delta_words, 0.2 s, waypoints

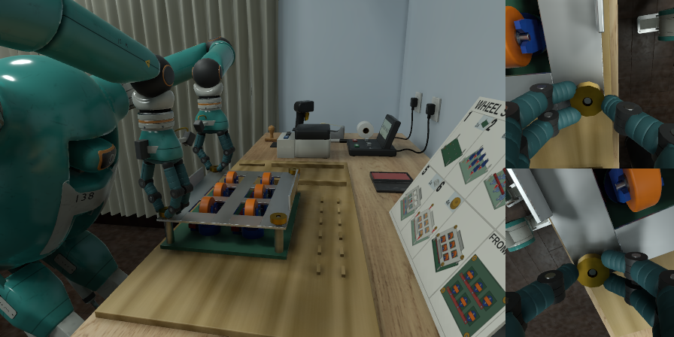R -171 238 565, -1 100 0, 84 1 -54, 19, tips 0 -18 145, 12 18 146, -12 19 146. L -110 238 839, 1 100 0, -94 1 35, 18, tips 0 18 145, 12 -19 146, -12 -15 145. Base. Camera 1083, -1 29 96, 100 4 0

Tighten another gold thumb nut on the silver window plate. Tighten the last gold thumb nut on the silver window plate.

R right 2 cw 8 close 16t500522490i500486495m500483493 L left 1 near 3 tipaway 0 close 13t500501500 B500500500
